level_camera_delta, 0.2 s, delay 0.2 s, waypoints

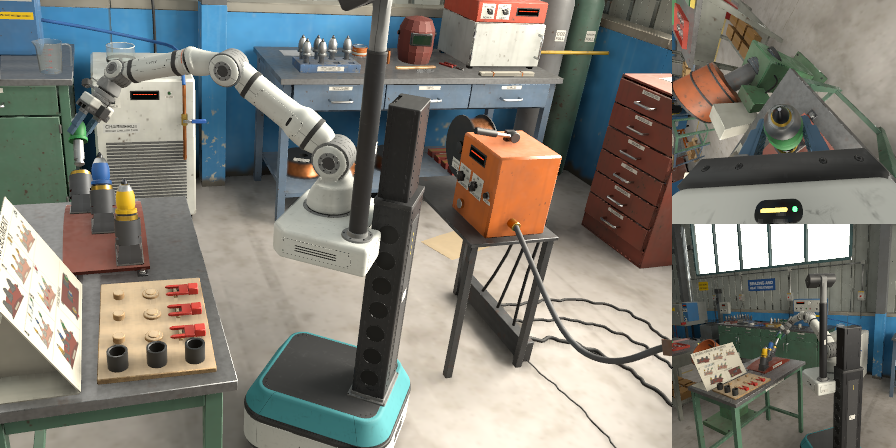R -730 771 2003, -50 76 -41, 29 59 75, 48. Base. Camera 999, 4 45 89, 100 -8 0

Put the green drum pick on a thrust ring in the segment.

R504503493499500501485 B501500500
